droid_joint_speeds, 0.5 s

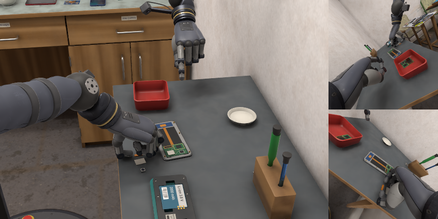R joints 17 44 -68 105 -3 -48 61, 401 -145 878, 3 1 -100, 95 30 3, 14, tips 17 26 107, 17 67 108, 6 43 75, -10 40 66, -21 39 59. L joints 53 44 -95 76 -30 33 76, 489 132 939, 6 -34 -94, -17 92 -34, 0, tips 32 -78 94, 29 -110 121, 5 -41 64, -10 -38 59, -22 -37 55. Torso joints 920. Base. Camera 509 -868 1489, -6 83 -56, 100 7 -1

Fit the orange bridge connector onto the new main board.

[0.00, -0.01, 0.00, -0.02, -0.01, 0.01, 0.00, 0.92, 0.002, 0.010, -0.001, 0.003, -0.011, 0.000, 0.000, 0.000, 0.000, 0.000, 0.000, 0.000, 0.000, 0.000, 0.000, 0.00, 0.00, 0.00, 0.00, 0.00, 0.00, 0.00, 1.00, 0.000, 0.000, 0.000, 0.000, 0.000, 0.000, 0.000, 0.000, 0.000, 0.000, 0.000, 0.000, 0.000, 0.000, 0.000, 0.000, 0.000, 0.000, 0.000]
